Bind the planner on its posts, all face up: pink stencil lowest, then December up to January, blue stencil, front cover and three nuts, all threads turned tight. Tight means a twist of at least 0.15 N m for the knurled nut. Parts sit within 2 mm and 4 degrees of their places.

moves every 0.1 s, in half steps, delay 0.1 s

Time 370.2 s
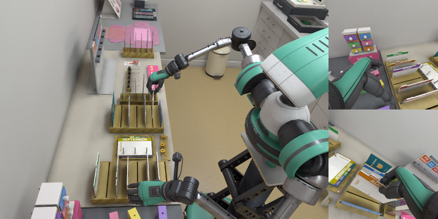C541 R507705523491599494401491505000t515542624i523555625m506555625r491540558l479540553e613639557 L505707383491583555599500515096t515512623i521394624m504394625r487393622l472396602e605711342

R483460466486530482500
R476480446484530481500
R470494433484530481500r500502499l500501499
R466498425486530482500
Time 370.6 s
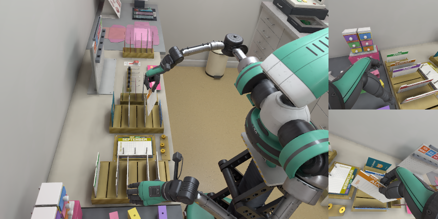C541 R503697511504598481405509529000t515542624i523555625m506555625r490541556l478541551e599654556 L505707383491583555599500515096t515512623i521394624m504394625r487393622l472396602e605711342

R468500421486530482500e405588457
R468500421486530482500
R468500421486530482500
R470502422486530482500
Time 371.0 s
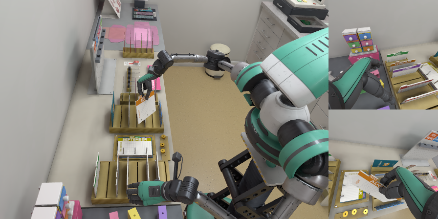C541 R496697494512594468416527548000t515542624i523555625m506555625r490542556l478542551e579670545 L505707383491583555599500515096t515512623i521394624m504394625r487393622l472396602e605711342

R470502422486530482500
R469500424486530482500
R474502432485530484500
R479502447485530484500
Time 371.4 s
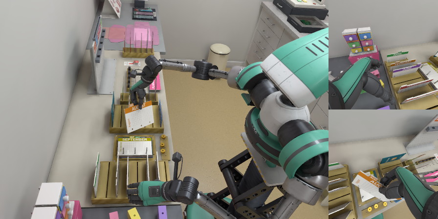C541 R490697477515587454434544561000t515542624i523555625m506555625r490542556l478542551e565675530 L505707383491583555599500515096t515512623i521394624m504394625r487393622l472396602e605711342

R486500469483530483500
R494502487483530483500
R500514500484530481500
R501530503484530481500
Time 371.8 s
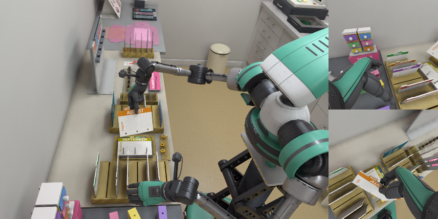C541 R488698472515579440456560567000t515542624i523555625m506555625r490542556l478542551e561677524 L505707383491583555599500515096t515512623i521394624m504394625r487393622l472396602e605711342

R501548503483530483500
R501564503486530482500
R501568503486530482500e512524502
R501564503485528484500
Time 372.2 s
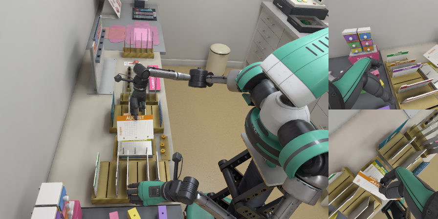C541 R488711472510569428481572567000t515542624i523555625m506555625r490542556l478542551e563682524 L505707383492583555599500515096t515512623i521394624m504394625r487393622l472396602e605711342

R503550503488522487500
R501534503491516490500
R502516501
hold
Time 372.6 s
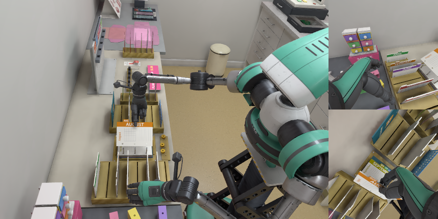C541 R488719472506563422495578563000t515542624i523555625m506555625r490542556l478542551e565686524 L505707383491583555599500515096t515512623i521394624m504394625r487393622l472396602e605711342

R500500500500500500500
R500500500t501516494r500501500
R500500500
R500506500
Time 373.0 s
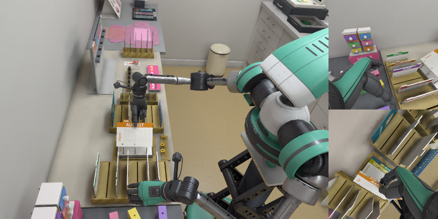C541 R488719472506563422495578563000t515541624i523555625m506555625r490543556l478542551e565686524 L505707383492583555599500515096t515512623i521394624m504394625r487393622l472396602e605711342

R501518498
R502534501501498498500
R502546505
R499548513500498500500
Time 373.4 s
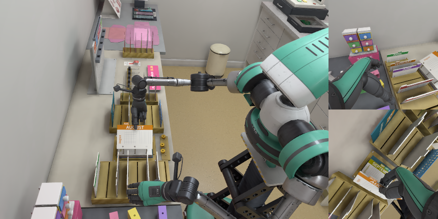C541 R488724472507563423495578563000t515541624i523555625m506555625r490543556l478542551e565687523 L505707383491583555599500515096t515512623i521394624m504394625r487393622l472396602e605711342

R500544517
R501536515
R501532509
R500526504
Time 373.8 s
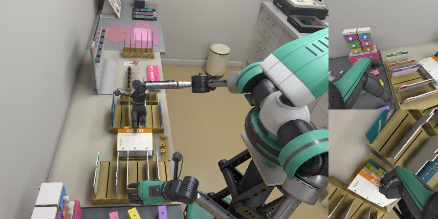C541 R488734476507563423495578563000t514541624i523555625m506555625r490543556l478542551e567690524 L505707383492583555599500515096t515512623i521394624m504394625r487393622l472396602e605711342

R500518500
R501508498
hold
hold
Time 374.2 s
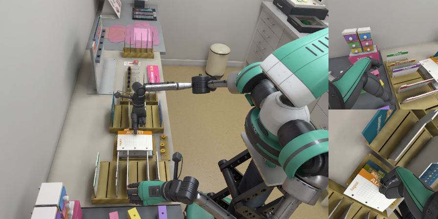C541 R488736477507563423495578563000t514541624i523555625m506555625r490543556l478542551e568690524 L505707383491583555599500515096t515512623i521394624m504394625r487393622l472396602e605711342

R500500500
R501498503
R501498503
R500500504
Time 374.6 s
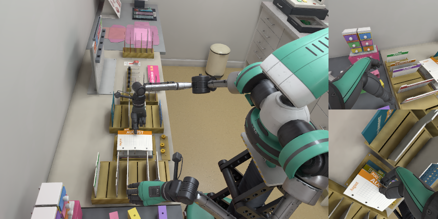C541 R488736477507563423495578563000t514541624i523555625m506555625r490543556l478542551e568690524 L505707383491583555599500515096t515512623i521394624m504394625r487393622l472396602e605711342

R500504504
R500504504
hold
R499500502
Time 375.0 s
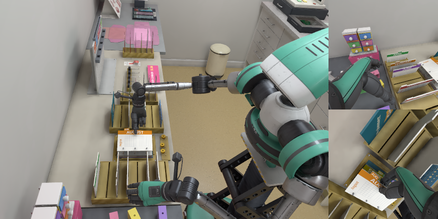C541 R488737478507563423495578563000t514541624i523555625m506555625r490543556l478542551e568690524 L505707383491583555599500515096t515512623i521394624m504394625r487393622l472396602e605711342

hold
hold
R500510500t502513495i499494497m500494497
R501520498t500504499i500498499m500498499
R501526498t500499500i500501500m500501500
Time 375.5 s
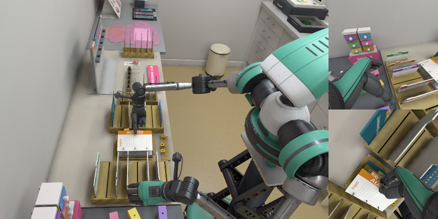C541 R488739478507563423495578563000t515541624i523555625m506555625r490543556l478542551e568691523 L505707383491583555599500515096t515512623i521394624m504394625r487393622l472396602e605711342

R500526500t500499500i500501500m500501500
R501516503504500501500t500498500i500502500m500502500
R501502503508500501500t500498500i500502500m500502500
R499494508521500501500t500493500i500505500m500505500r500499501l500499501
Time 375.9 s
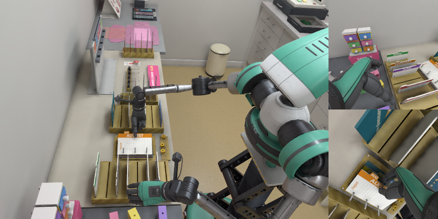C541 R488743478507564424494576564004t514539625i523557625m506557625r490543556l478542551e568692523 L505707383492583555599500515096t515512623i521394624m504394625r487393622l472396602e605711342

R498492512533498504500r500500503
R498492516536494507500i500504500r500499504l500499504
R500490517531486508500t501499500m500499500r500497504
R499486513524476511500m500499500r500498506l501499506
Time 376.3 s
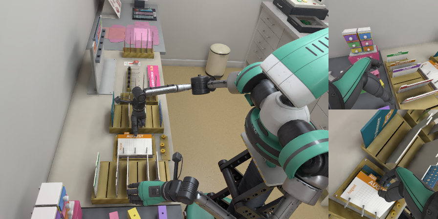C541 R487742482507580441489560579015t514532625i523562625m506562625r490542559l478540553e566689523 L505707383492583555599500515096t515512623i521394624m504394625r487393622l472396602e605711342

R499478508516470515500i500499500e504482519
R499458502513468516500i500498500l501499504
R500440500511466515500r500500502l500500502
R504430495512466513500l500500501
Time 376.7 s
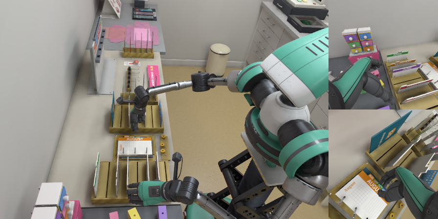C541 R487736483510588453465547581013t515533625i523561625m506561625r490540565l479539559e567685527 L505707383492583555599500515096t515512623i521394624m504394625r487393622l472396602e605711342

R504424491511466515500
R513430473511466515500
R524442449512466513500
R532462427512468513500
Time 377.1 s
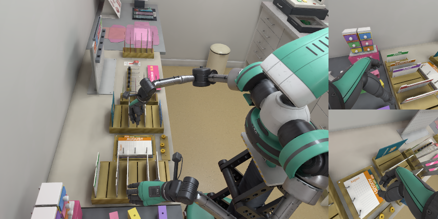C541 R488722481510592463443536574013t515533625i523561625m506561625r490540566l479539559e568682530 L505707383492583555599500515096t515512623i521394624m504394625r487393622l472396602e605711342

R540480411511468515500e489502485
R543492403511466515500e486506480
R544498401511466515500e483510472
R545500404512466513500e481512465
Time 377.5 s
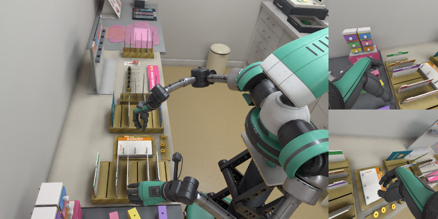C541 R498717461507597476421520557013t515533625i523561625m506561625r490540566l479539559e564683525 L505707383492583555599500515096t515512623i521394624m504394625r487393622l472396602e605711342

R545500404512466513500e479512460
R546500402511466515500e478510455
R546500402511466515500
R544498406511466515500
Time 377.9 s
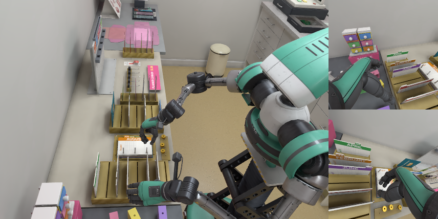C541 R507717439500599486407505536013t515533625i523561625m506561625r490540566l479539559e559685515 L505707383492583555599500515096t515512623i521394624m504394625r487393622l472396602e605711342

R545502410512468513500
R537502426512468513500
R524502447510466514500
R515508472510468514500e496490500
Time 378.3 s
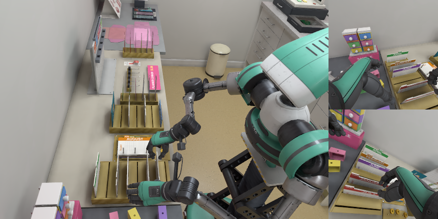C541 R515717422492600495401493512013t515533625i523561625m506561625r490540566l479539559e556686505 L505707383492583555599500515096t515512623i521394624m504394625r487393622l472396602e605711342

R507514492508472512500
R500514500505482508500
R500512500503490503500
hold
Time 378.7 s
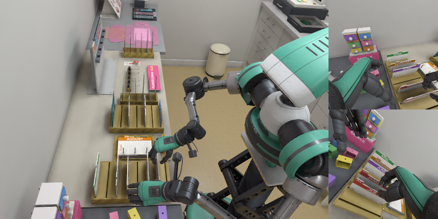C541 R516719420485599499401485494013t515533625i523561625m506561625r490540566l479539559e556685507 L505707383491583555599500515096t515512623i521394624m504394625r487393622l472396602e605711342

hold
hold
hold
R499510502
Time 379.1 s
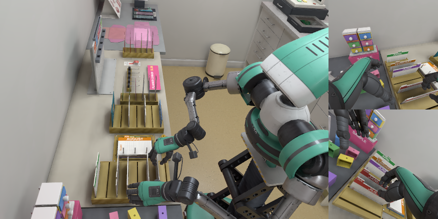C541 R516720420485599499401485493013t515533625i523561625m506561625r490540566l479539559e556685508 L505707383492583555599500515096t515512623i521394624m504394625r487393622l472396602e605711342

R499522502
R501536503
R501544503t500504500i500498500m500497500
R501540503t500506500i500496500m500495500
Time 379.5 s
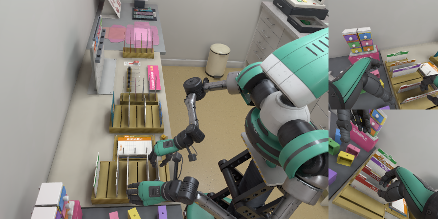C541 R516726420485599499401485493013t515533625i523561625m506561625r490540566l479539559e557687508 L505707383492583555599500515096t515512623i521394624m504394625r487393622l472396602e605711342

R502528501t500506500i500496500m500495500
R500514500t500506500i500496500m500495500
Rt500505500i500496500m500495500
Rt500501499i500495500m500499499
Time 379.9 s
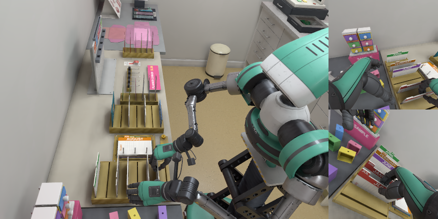C541 R516731420485599499401485493001t515539625i524556625m506555626r490540566l479539559e559689509 L505707383491583555599500515096t515512623i521394624m504394625r487393622l472396602e605711342

Rt500503499i500498500m500498499
Rt501510497i499498499m500496498
Rt501517494i499496497m500493497r500500497l500500497
R500496500t502520492i498493496m499491495l501500497
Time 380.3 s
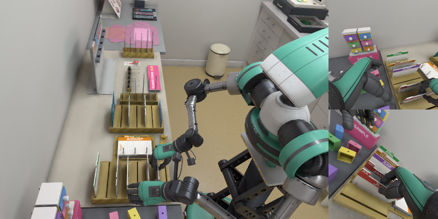C541 R516731420485599499401485493000t515541625i523555625m507555626r490540565l479539559e559689509 L505707383492583555599500515096t515512623i521394624m504394625r487393622l472396602e605711342

R500490500t502518493i498492497m499490495r500500497
R500472500r500500497l501501498
R500452500l500500498e489480500
R500430500r500500497l500500498e484472498
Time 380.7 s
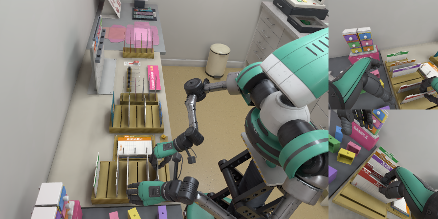C541 R516725420485599499401485493000t515541624i523555625m506555626r490540561l479540555e558687509 L505707383492583555599500515096t515512623i521394624m504394625r487393622l472396602e605711342

R500416500499504497500r500500497l500500498e483470494
R500410500494512493500e482472487
R499412502490520488500r500501498l500501498
R495424507487526484500
